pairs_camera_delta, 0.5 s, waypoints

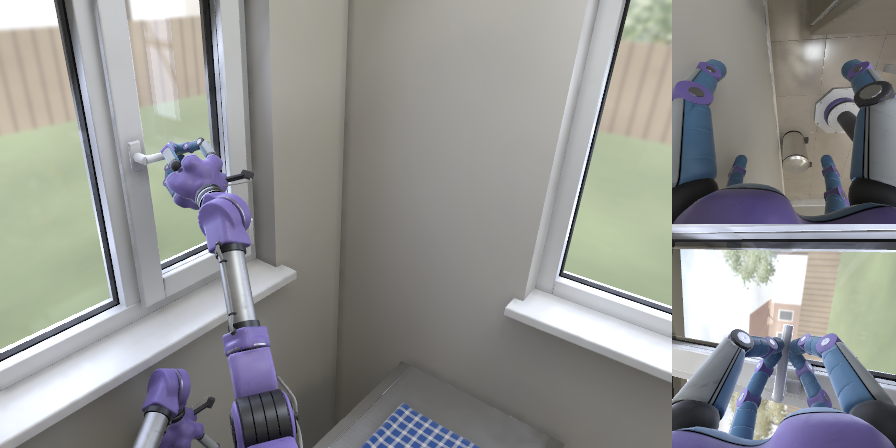R -365 -163 1244, -53 -57 63, -67 74 10, 11, tips 0 -13 174, 15 8 175, 4 17 176, -11 -6 173. L -402 626 1391, -3 90 44, 100 0 7, 195, tips 0 110 179, 110 0 179, 0 -110 179, -110 0 179. Camera 2080, 3 -90 -44

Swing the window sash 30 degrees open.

R: position x=+45 y=+8 z=-19 rotation rx=-2.9 ry=-11.3 rz=-1.9 grip=-11 thumb thumb_x=+0 thumb_y=+23 thumb_z=-16 index index_x=-36 index_y=-8 index_z=-29 middle middle_x=-4 middle_y=-38 middle_z=-29 ring ring_x=+31 ring_y=+7 ring_z=-25 | L: position x=+0 y=+0 z=+0
